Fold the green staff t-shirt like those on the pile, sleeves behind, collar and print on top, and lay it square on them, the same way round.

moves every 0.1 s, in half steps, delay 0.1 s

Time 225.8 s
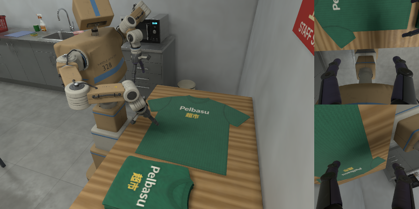C534 R480664461508585552418475552126t500426646i500574647e422591414 L467625516500600500467500406126t500575646i500426647e473544571

R508510453454472498500e551438535
R508500447457476500500e546444539
R511492440457478500500e539450536
R511484442461482499500e530454534
R510478444465486500500e526456533
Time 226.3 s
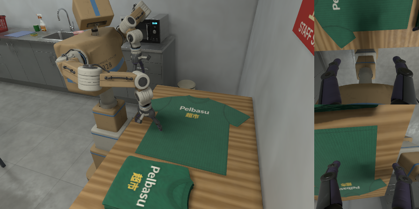C534 R482665447501598521409492540126t500426646i500574647e430579421 L467625516500600500467500406126t500575646i500426647e474544571

R506478454471490500500e521466528
R506478462477492499500e516472523
R504482472484494500500
R503488485490496500500
R499494496
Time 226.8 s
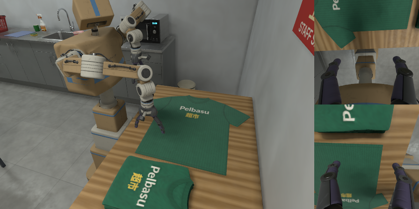C534 R484660435500600501406499533126t500426646i500574647e434570427 L467625516500600500467500406126t500575646i500426647e473544571

hold
hold
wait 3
R497494505
R496494507
hold
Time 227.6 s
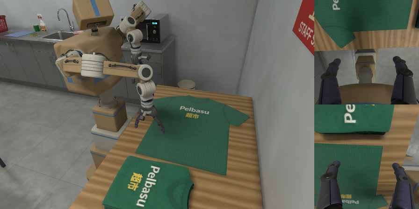C534 R484660435500600500405500533126t500426646i500574647e434570427 L467625516500600500467500406126t500575646i500426647e473544571

hold
R499498502t500501500i500499500 L501498506t500499500i500501500
R499502502t500512500i500488500 L511502514500494500500t500488500i500512500
R499506502 L524506525500488500500
R500510502t500510499i500490499 L532508534500482500500t500490500i500511500
R500514502t500507499i500490499 L537512537500480500500t500493500i500511500
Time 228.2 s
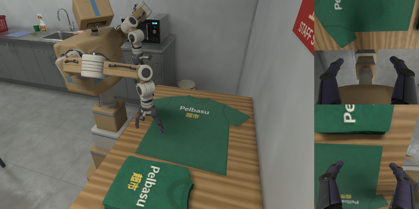C534 R484661435500600500405500533111t500436647i500564647e434570427 L470626518500600500471500404112t500565646i500436647e476544573

R500514502t500506500i500489500 L540514538500478500500t500494500i500511500e524502531
R500516502t500505500i500488500 L542516541500478500500t500495500i500511500e520498534
R500518502t500506500i500488500 L545518545500476498500t500494500i500511500
R500518502t500507500i500495500 L550524546500474498500t500493500i500504500
R502518501t500508500i500495500 L552528547500472500500t500492500i500504500
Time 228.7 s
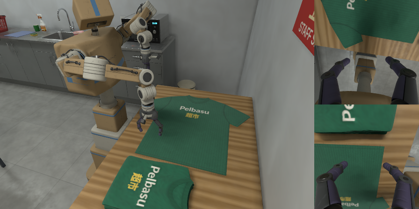C534 R485666435500600500406500533085t500445646i500548647e436573427 L481631528500600500490500400086t500555647i500452647e483545582

R500522502t500508500 L554532549500470500500t500492500i500503500
R500522502t500500501i500492500 L552534549500470500500t500501500i500505500
R500522500t500510500i500477497 L553536551500468500500t500491499i500522497
R500524500t500502500i500501500 L555540551500466498500t500498500i500501500
R500524502t500502499 L555544551500466498500t500498500
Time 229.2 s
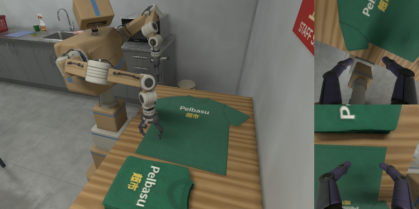C534 R486672435500600500405500533064t500455647i500536646e437577428 L495640540499600500517500402068t500546646i500462647e491552592

R500524502 L555546551500466500500t500501500
R502524501 L555548551500466500500
R502526501 L552550549501466498500
R502526500 L550552548501466498500
R500526500 L548554546500466498500
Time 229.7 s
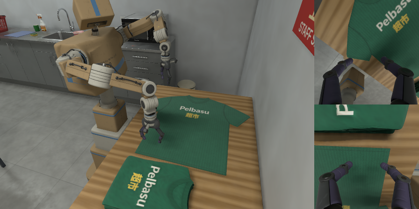C534 R487680434500600500406500533069t500457646i500543647e439582429 L510652553499600500547500412069t500543646i500458647e498561602

R500524500 L547554544500466498500
R500522502 L545552543500468498500
R502522501 L542552541500468498500
R500524502 L540556540500468500500
R500522500 L539560536500470500500
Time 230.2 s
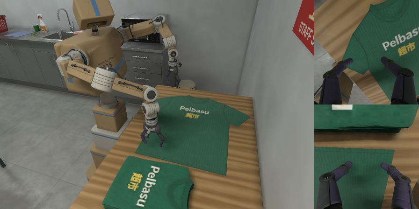C534 R488687434500600500405500533069t500457646i500543647e441587431 L523667564500600500571500430069t500543646i500458647e502572608

R500520498 L534560533500472498500
R500518500 L531558530500474498500
R500518500 L527558529500474498500
R500518500 L524556525500476498500
R500514500 L522552524500478498500
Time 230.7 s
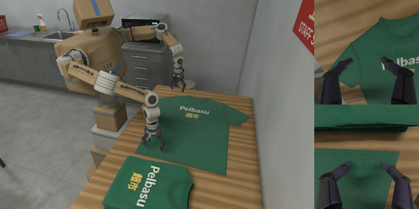C534 R488693434499600500405500533069t500457646i500543647e442592433 L533684572499600500587501450069t500543646i500458647e504584609

R499512502 L521548520500480498500
R498512500 L517544519500482498500
R498510500 L514536515500486498500
L507522511500490500500
hold
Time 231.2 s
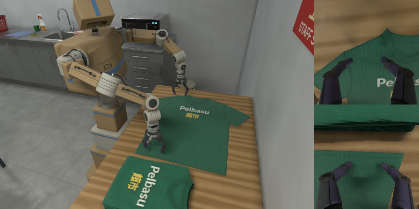C534 R489697434500600500405500533069t500457646i500543647e443595434 L538697577500600500594500466069t500543646i500458647e503595607

R496498501
hold
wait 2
R496496501 L497494503
R496496499 L494494501
L494494501
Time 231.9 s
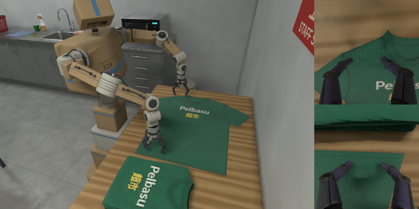C534 R489698434500600500405500533069t500457646i500543647e443595434 L539698578500600500595500467069t500543646i500458647e503596607

hold
hold
hold
R496500501 L496500501
R496508501 L496508501
R497514503500500498500 L498516500
